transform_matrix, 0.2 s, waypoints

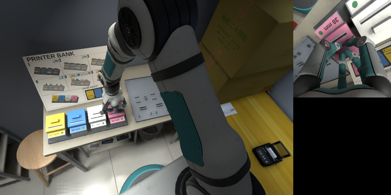R 551 57 85, 0 -1 -100, 98 -21 0, 9, tips 0 -14 146, 23 -8 146, 6 10 146, -7 10 145, -23 -8 146. Base. Camera 148 174 815, 44 -34 -83, -49 -87 10
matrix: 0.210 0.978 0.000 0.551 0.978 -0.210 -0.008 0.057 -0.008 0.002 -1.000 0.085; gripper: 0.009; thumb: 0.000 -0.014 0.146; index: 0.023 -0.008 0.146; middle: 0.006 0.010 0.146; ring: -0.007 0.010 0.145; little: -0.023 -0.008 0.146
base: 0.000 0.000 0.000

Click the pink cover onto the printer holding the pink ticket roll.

matrix: 0.210 0.978 0.002 0.551 0.978 -0.210 -0.009 0.056 -0.009 0.004 -1.000 0.087; gripper: 0.000; thumb: 0.000 -0.007 0.142; index: 0.012 -0.005 0.141; middle: 0.000 0.001 0.140; ring: -0.001 0.001 0.139; little: -0.012 -0.005 0.141
